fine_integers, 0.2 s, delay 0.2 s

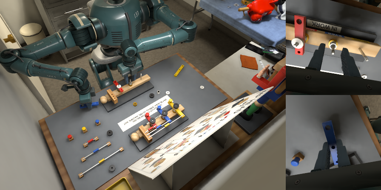R 286 -340 910, 1 0 -100, -93 37 0, 15. L 302 -100 962, 0 0 -100, 0 100 0, 35. Base. Camera 857 -430 1699, -48 36 -80, 58 82 2
28646,-33978,90958,-17654,25935,-45,1485,30154,-10002,96213,76,31382,24,3475,0,0,0

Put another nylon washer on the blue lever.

28912,-29962,98809,-14273,27952,36,0,33395,-4722,100371,55,31359,39,3475,-20,7,0
